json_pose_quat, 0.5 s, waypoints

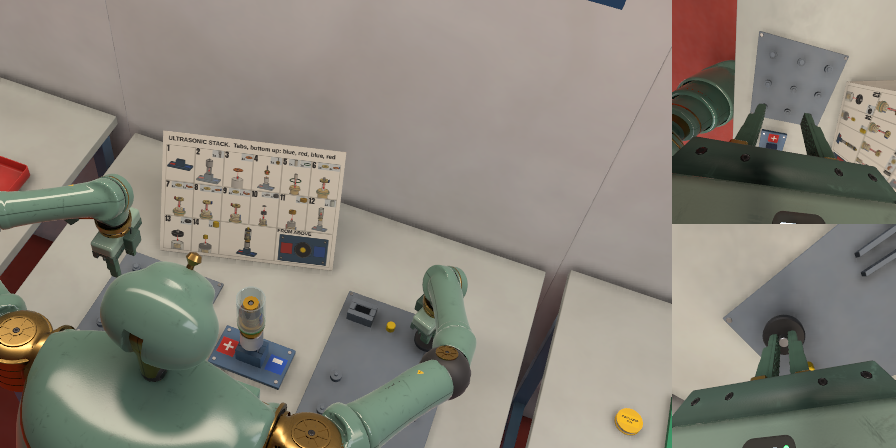R 580 -359 42, 0 0 -100, -92 39 0, 13. L 403 278 223, 0 0 -100, 100 -2 0, 50. Base. Camera -391 -360 1641, 59 15 -79, 33 -94 7
{"right": {"position": [0.580, -0.359, 0.042], "rotation": [0.001, -0.551, 0.835, -0.001], "gripper": 0.013}, "left": {"position": [0.403, 0.278, 0.223], "rotation": [0.001, -0.714, -0.700, 0.001], "gripper": 0.050}, "base": [0.000, 0.000, 0.000]}

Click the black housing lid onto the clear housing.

{"right": {"position": [0.558, -0.314, 0.133], "rotation": [0.002, -0.550, 0.835, 0.000], "gripper": 0.008}, "left": {"position": [0.403, 0.279, 0.224]}, "base": [0.000, 0.000, -0.001]}
